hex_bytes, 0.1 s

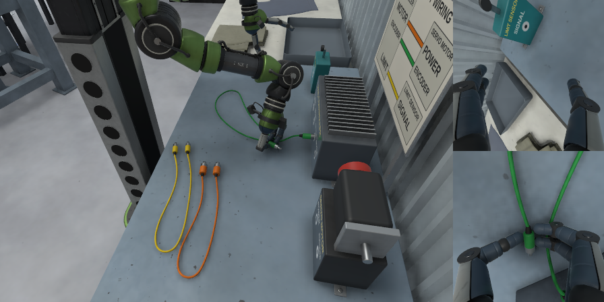R 116 644 655, 5 100 7, 60 -9 79, 15, tips 0 -16 129, 12 16 130, -12 16 130. L 169 501 1070, 71 71 -3, -70 68 -23, 126, tips 0 75 145, 12 -74 147, -12 -74 147. Base. Camera 645, -3 71 70, 100 4 0

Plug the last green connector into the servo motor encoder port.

800800800800800800EDA8007F18018007EF800800800800800800800800800800000800800800800800800800800800800800800
